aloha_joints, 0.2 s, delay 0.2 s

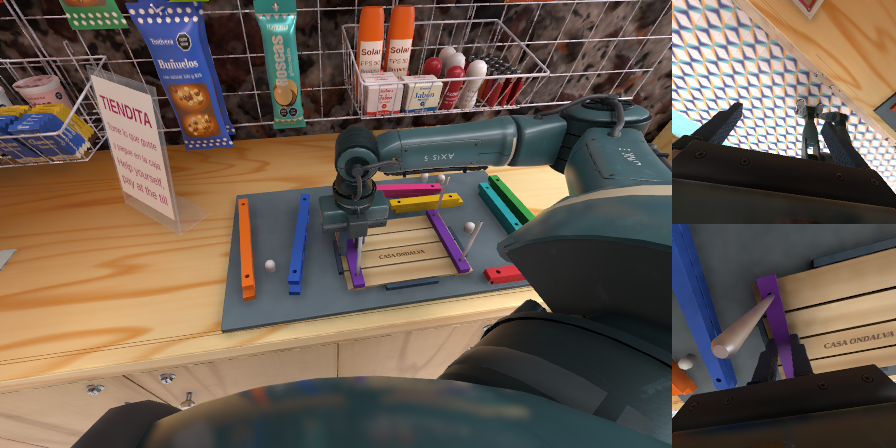R joints 76 65 -89 120 -101 83 79, 382 -269 40, 1 0 -100, -41 -91 -1, 19. L joints -18 127 27 86 125 -96 13, 420 419 337, 0 0 -100, 0 -100 0, 110. Torso joints 399. Base. Head -34 46. Camera 96 -45 475, 58 -39 -71, -56 -83 0
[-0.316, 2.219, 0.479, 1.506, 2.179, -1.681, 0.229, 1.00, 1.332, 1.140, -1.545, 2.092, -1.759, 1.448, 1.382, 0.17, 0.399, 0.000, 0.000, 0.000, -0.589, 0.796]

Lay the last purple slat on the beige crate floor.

[-0.316, 2.219, 0.479, 1.505, 2.179, -1.682, 0.229, 1.00, 1.332, 1.141, -1.545, 2.092, -1.759, 1.448, 1.382, 0.28, 0.399, 0.000, 0.000, 0.000, -0.589, 0.796]
